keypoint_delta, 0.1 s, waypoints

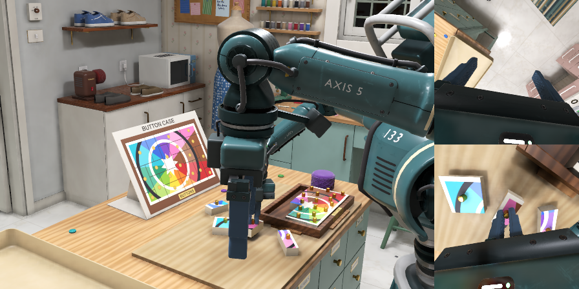R 119 644 1336, -1 100 0, 99 0 15, 10. L 38 279 565, 0 100 0, -14 0 -99, 110. Base. Camera 1569, 1 30 96, 100 -2 0

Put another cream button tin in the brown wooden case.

R519454528510499501489499498 L500501500 B500500500
